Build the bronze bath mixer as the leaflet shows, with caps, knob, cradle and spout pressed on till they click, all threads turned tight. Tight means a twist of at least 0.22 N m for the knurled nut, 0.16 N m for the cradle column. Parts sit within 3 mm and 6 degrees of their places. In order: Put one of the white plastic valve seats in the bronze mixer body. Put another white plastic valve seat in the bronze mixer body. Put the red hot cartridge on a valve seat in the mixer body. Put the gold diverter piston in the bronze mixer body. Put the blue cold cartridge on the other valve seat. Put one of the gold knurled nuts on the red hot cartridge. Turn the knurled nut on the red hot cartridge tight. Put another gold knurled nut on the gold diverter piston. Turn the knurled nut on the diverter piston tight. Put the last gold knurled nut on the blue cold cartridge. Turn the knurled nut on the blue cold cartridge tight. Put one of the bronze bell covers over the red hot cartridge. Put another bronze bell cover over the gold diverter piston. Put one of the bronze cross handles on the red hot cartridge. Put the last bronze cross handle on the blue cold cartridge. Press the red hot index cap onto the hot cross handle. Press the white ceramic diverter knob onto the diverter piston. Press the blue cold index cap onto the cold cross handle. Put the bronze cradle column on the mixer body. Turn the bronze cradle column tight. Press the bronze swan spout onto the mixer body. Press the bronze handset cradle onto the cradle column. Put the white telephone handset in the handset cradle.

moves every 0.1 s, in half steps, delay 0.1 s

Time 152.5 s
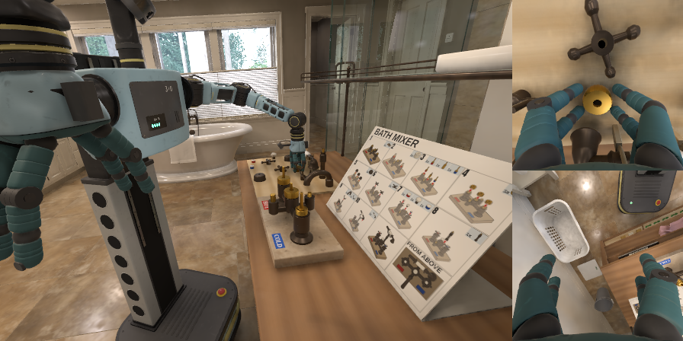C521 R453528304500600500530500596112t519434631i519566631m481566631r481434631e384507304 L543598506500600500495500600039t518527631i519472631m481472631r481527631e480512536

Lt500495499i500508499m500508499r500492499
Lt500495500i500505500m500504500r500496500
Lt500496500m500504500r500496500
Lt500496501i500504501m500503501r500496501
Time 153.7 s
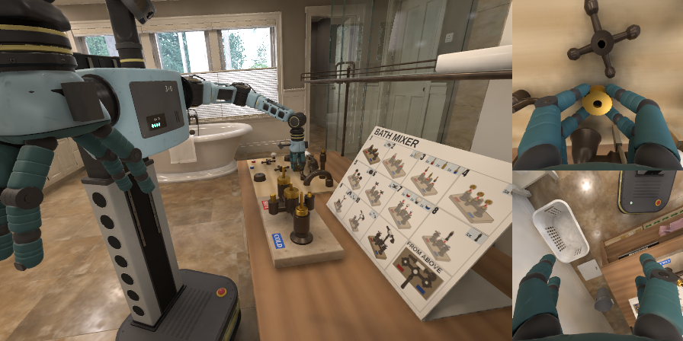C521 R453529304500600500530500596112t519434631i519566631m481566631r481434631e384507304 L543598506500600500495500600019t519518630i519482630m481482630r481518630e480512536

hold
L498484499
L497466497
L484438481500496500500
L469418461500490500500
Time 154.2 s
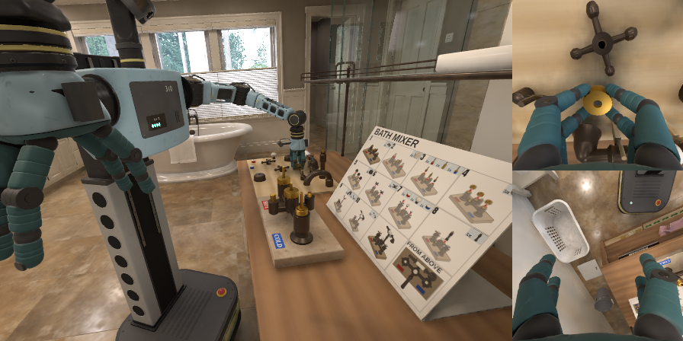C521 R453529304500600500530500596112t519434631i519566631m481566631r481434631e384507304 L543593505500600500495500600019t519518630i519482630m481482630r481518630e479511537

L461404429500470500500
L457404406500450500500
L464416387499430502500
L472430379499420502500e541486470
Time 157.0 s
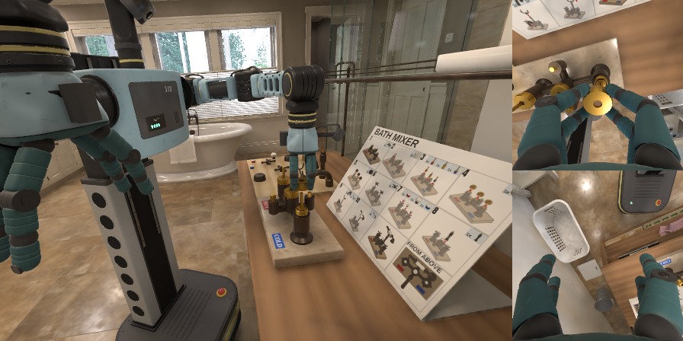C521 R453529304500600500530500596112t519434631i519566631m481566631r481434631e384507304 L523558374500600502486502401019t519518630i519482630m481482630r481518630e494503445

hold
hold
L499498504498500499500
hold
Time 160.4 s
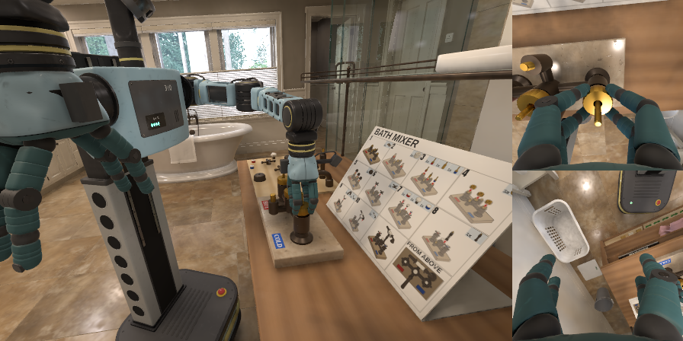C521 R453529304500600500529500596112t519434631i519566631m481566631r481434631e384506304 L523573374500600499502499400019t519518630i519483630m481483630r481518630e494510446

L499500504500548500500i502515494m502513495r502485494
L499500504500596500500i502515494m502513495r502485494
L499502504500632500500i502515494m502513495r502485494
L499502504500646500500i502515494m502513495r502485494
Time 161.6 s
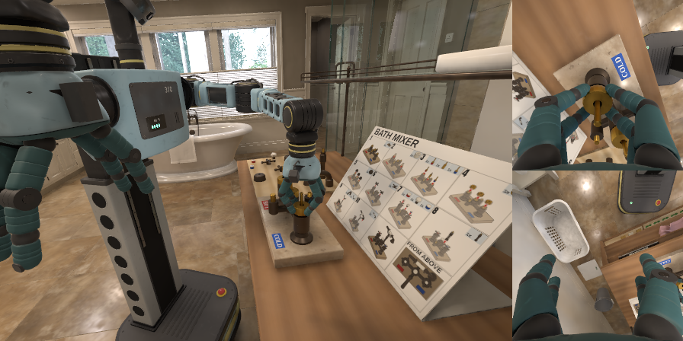C521 R453529304500600500530500596112t519434631i519566631m481566631r481434631e384507304 L523573374500600500419500558019t519518630i519482630m481482630r481518630e494510445

L498500501500648500500i502516494m502514495r502485494
L497500503500648500500i502516494m502514495r502485494e498500493
L497502503500648500500i502516494m502514495r502485494
L497502503500648500500i502516494m502514495r502485494
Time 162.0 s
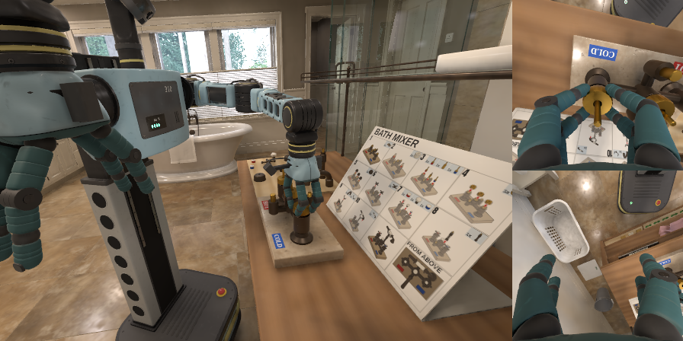C521 R453529304500600500529500596112t519434631i519566631m481566631r481434631e384507304 L523574374500600500493500600019t519518630i519482630m481482630r481518630e494511445

L497500503500648500500i502516494m502514495r502485494
L497500503500648500500i502516494m502514495r502485494e498498493
L497502503500648500500i502516494m502514495r502485494
L497502503500648500500i502516494m502514495r502485494
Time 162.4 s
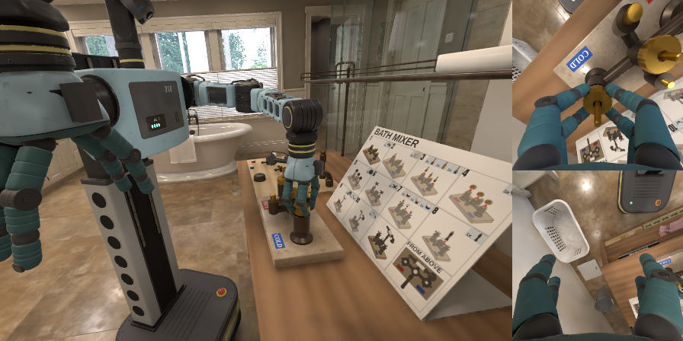C521 R453529304500600500530500596112t519434631i519566631m481566631r481434631e384506304 L523574374500600500573500569019t519518630i519482630m481482630r481518630e494510445

L497500503500648500500i502516494m502514495r502485494
L497500503500648500500i502516494m502514495r502485494
L497502503500648500500i502516494m502514495r502485494e498498499
L497502503498648499500i502516494m502514495r502485494
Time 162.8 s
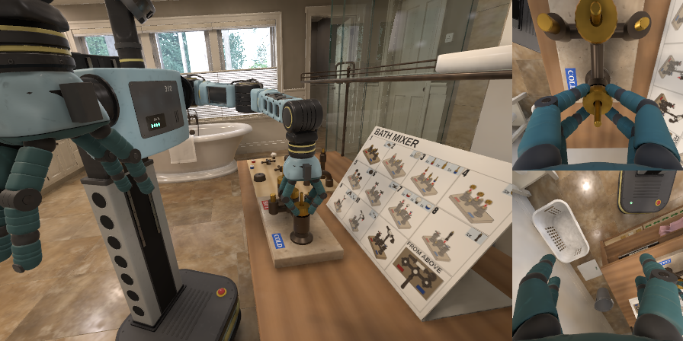C521 R453529304500600500530500596112t519434631i519566631m481566631r481434631e384506304 L523574374500600500599500487019t519518630i519482630m481482630r481518630e494511445

L497500503498648499500i502515494m502513495r502485494
L497500503500640500500i502515494m502513495r502485494
L499500504500600500500i502515494m502513495r502485494
Li502515494m502513495r502485494
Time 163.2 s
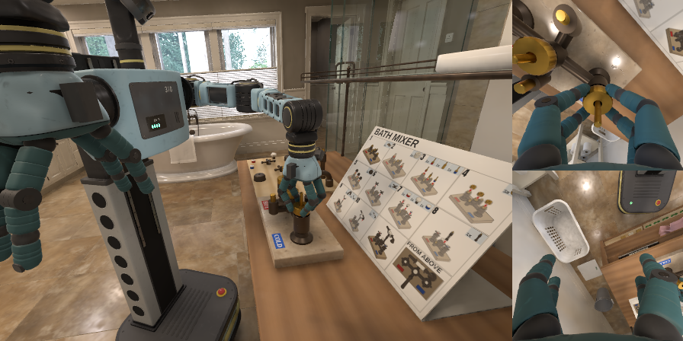C521 R453529304500600500530500596112t519434631i519566631m481566631r481434631e384507304 L523574374500600500559500419019t519518630i519482630m481482630r481518630e494511445

Li502515494m502513495r502485494
Li502515494m502513495r502485494
Li502515494m502513495r502485494
Lt499493498i501512496m501510497r501489496
Lt500498499i501504499m501503499r501496499
L497502503t500501500i500499500m500499500r500501500
Lt500503500i500497500m500497500r500503500
Lt500505500i500495500m500495500r500505500
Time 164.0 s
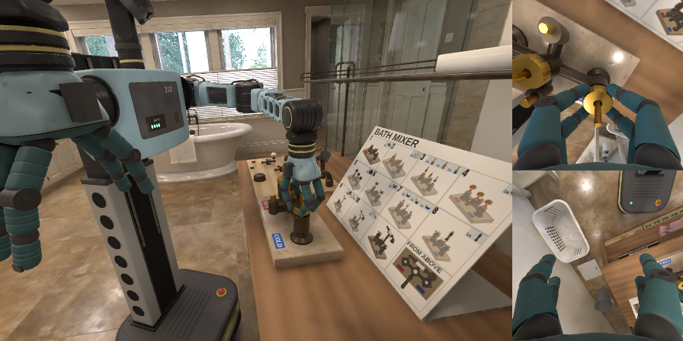C521 R453529304500600500530500596112t519434631i519566631m481566631r481434631e384507304 L523574374500600500553500415023t519520630i519481630m481481630r481520630e494511445

hold
hold
Lt500502500i500498500
L499498504500492500500i500498500m500498500r500502500
L499498504500452500500t500502501m500498501r500502501e497494495
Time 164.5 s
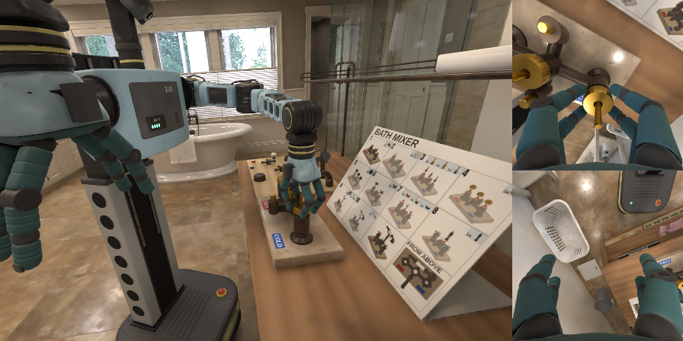C521 R453529304500600500530500596112t519434631i519566631m481566631r481434631e384507304 L523574374500600500553500415031t519524630i519477630m481477630r481524630e494511445

L499498502500404500500i500498501m500498501
L498496501501370498500m500498501
L498498501501356498500
L497498503500352500500e498498493
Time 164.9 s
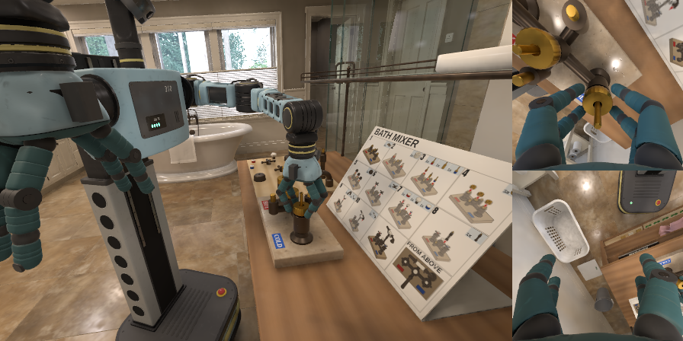C521 R453529304500600500529500596112t519434631i519566631m481566631r481434631e384506304 L523574374500600500590500456035t519526631i519474631m481475631r481526631e494511445

L497498503500352500500
L499498504500352500500
L499498504500352500500
L499498502500352500500
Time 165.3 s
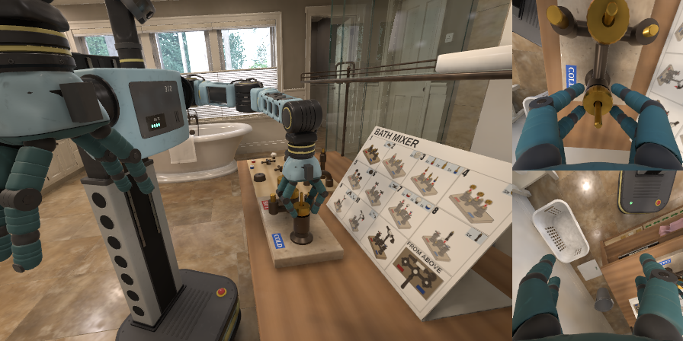C521 R453529304500600500530500596112t519434631i519566631m481566631r481434631e384507304 L523574374500600501591499542035t519526631i519474631m481474631r481526631e494511445

L498498501500352500500e494498492
L498498501500352500500
L497498503501352498500
L499498504501352498500
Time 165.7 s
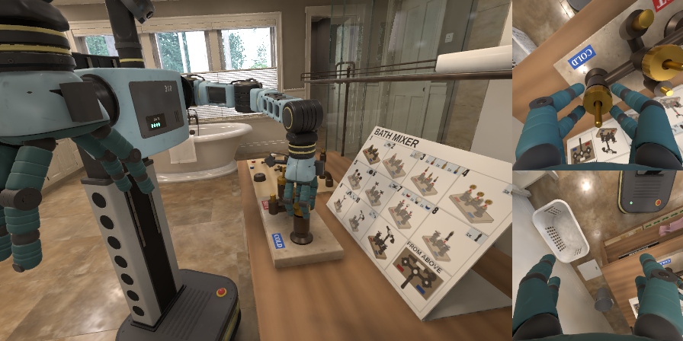C521 R453529304500600500530500596112t519434631i519566631m481566631r481434631e384506304 L523574374500600501525499597035t519526631i519474631m481474631r481526631e493511444

L499498504500352500500e497498495
L499498504498352499500
L499498504498352499500
L499498504501352498500
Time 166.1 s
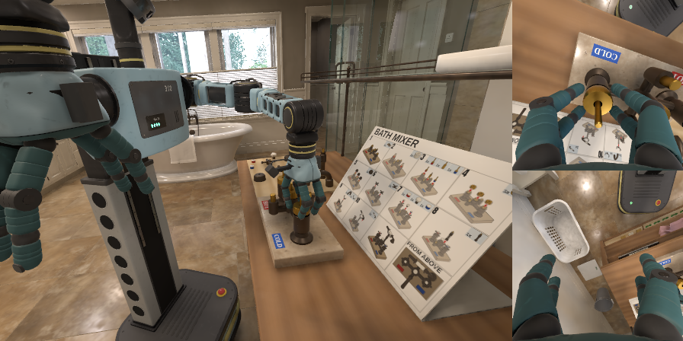C521 R453529304500600500530500596112t519434631i519566631m481566631r481434631e384506304 L523574374500600501441499580035t519526631i519474631m481474631r481526631e493511444

L499498504500352500500e498498493
L497498503500354500500
L497498503499354498500
L497498503501352498500
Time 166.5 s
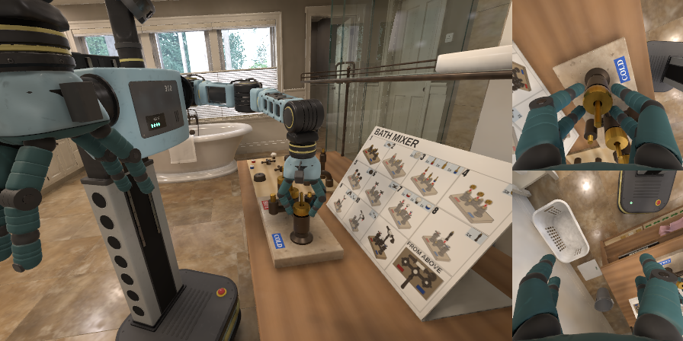C521 R453529304500600500530500596112t519434631i519566631m481566631r481434631e384506304 L523574374499600501400499505035t519526631i519474631m481474631r481526631e493510445

L499498504501352498500
L499498504500352500500e498498499
L497498503498352499500
L498498501498352499500
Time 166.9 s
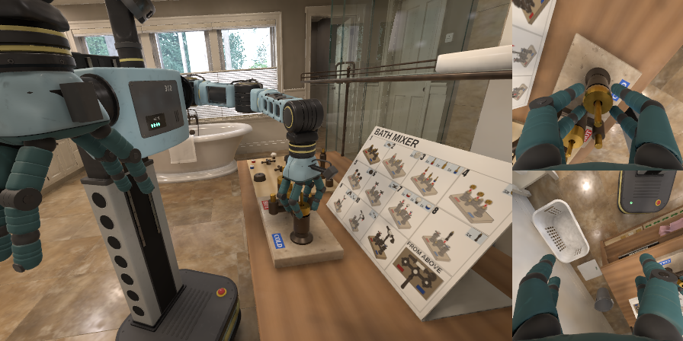C521 R453529304500600500530500596112t519434631i519566631m481566631r481434631e384507304 L523574374500600500433500426035t519526631i519474631m481474631r481526631e494511445

L498498501500360500500
L497498503500402500500
L497498503501448498500t500495500i500506500m500505500r500495500
hold
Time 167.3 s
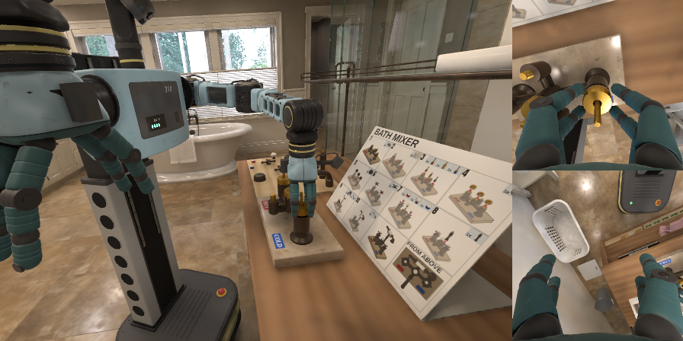C521 R453529304500600500530500596112t519434631i519566631m481566631r481434631e384507304 L523573374500600500500500400035t519526631i519474631m481474631r481526631e494511445

Lt500495500m500505500r500495500
Lt500495500i500505500m500505500r500495500
Lt500498499i500503499m500502499r500498499
Lt500496498i500508497m500506498r500493498
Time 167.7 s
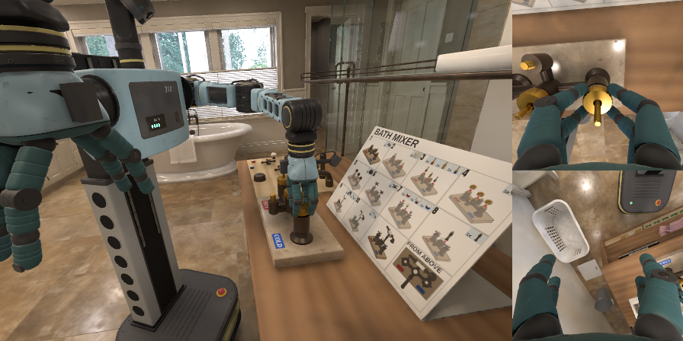C521 R453529304500600500530500596112t519434631i519566631m481566631r481434631e384507304 L523573374500600500503500400024t519520631i519480632m481480631r481520631e494511445

L499498504500508500500t500493497i500513495m500511496r500489496
L499498504500550500500m500511496r500488496e498494493
L499498504500596500500
L497498503500632500500m500509497
L497498503500644500500t500493498i500513496m500511497r500488496
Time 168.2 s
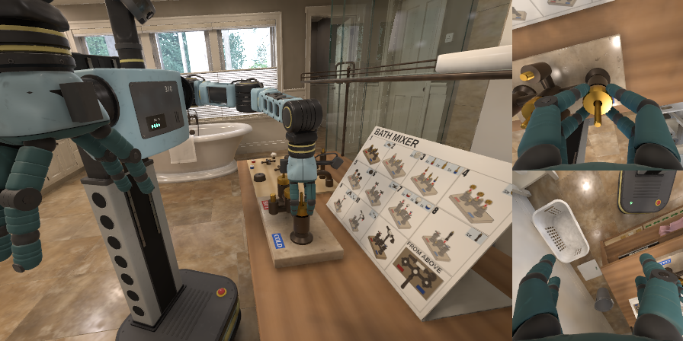C521 R453529304500600500530500596112t519434631i519566631m481566631r481434631e384507304 L523574374500600500470500405020t519518630i519482630m481482630r481518630e494510445

L498498501500648500500t500492498i500515495m500513496r500486495e496498493
L498498501500648500500t499491497i500516494m500514495r500484494
L497498503500648500500
L497498503500648500500i500516494
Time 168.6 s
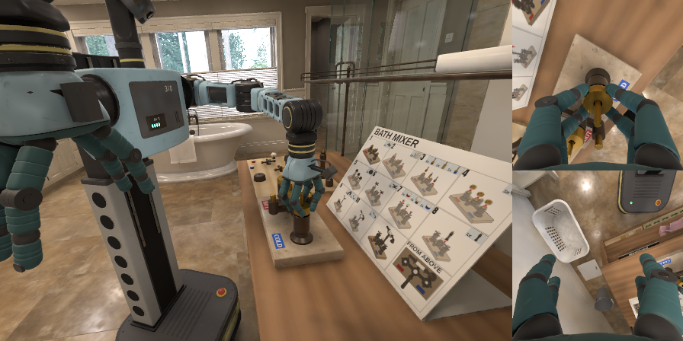C521 R453529304500600500529500596112t519434631i519566631m481566631r481434631e384506304 L523574374500600500407500463019t519518630i519482631m481482630r481518630e494510445

L499498504500648500500r500485494
L497498503500648500500e499498498
L497498503500648500500
L497498503500648500500
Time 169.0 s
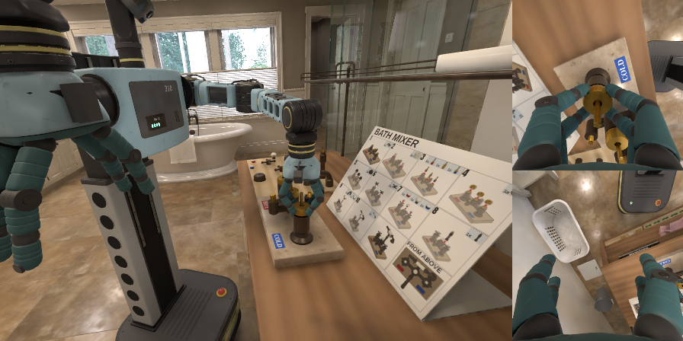C521 R453529304500600500530500596112t519434631i519566631m481566631r481434631e384507304 L523574374500600500412500548019t519518630i519482631m481482630r481518630e494511445

L497498503500648500500
L497498503500648500500e498498491
L497498503500648500500
L497498503500648500500
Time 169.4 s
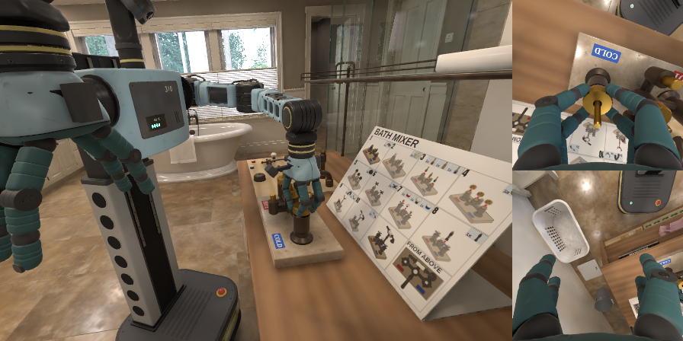C521 R453529304500600500530500596112t519434631i519566631m481566631r481434631e384507304 L523574374500600500482500598019t519518630i519482630m481482630r481518630e494510446

L497498503500648500500
L497498503500648500500
L497498503500648500500e495496495
L497498503501650498500
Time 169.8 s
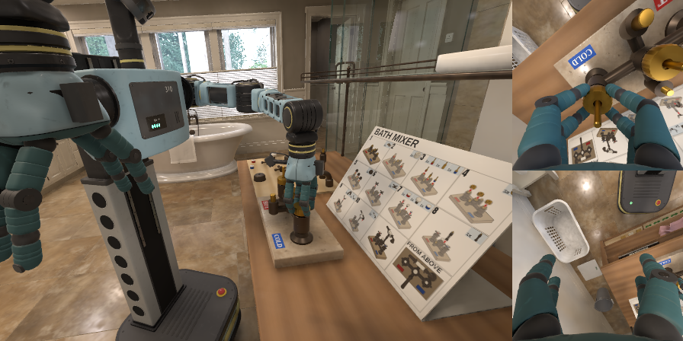C521 R453529304500600500530500596112t519434631i519566631m481566631r481434631e384507304 L523574374500600500565500576019t519518630i519482630m481482630r481518630e494511445

L497498503501650498500
L497498503501648498500
L497498503500648500500
L499498504500648500500e496500491
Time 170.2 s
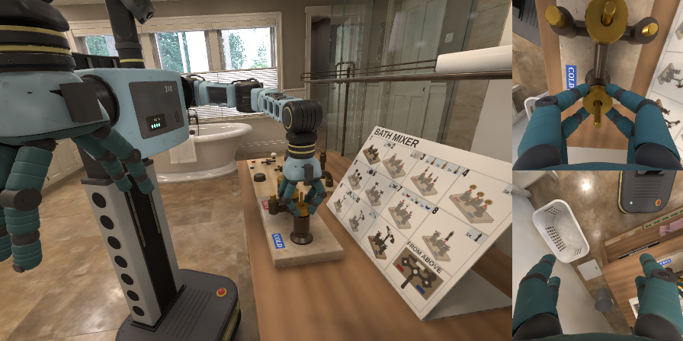C521 R453529304500600500530500596112t519434631i519566631m481566631r481434631e384507304 L523574374500600500600500498019t519518630i519482630m481482630r481518630e494511445

L499498504500648500500
L497498503500640500500
L497498503500598500500
L497498503500552500500
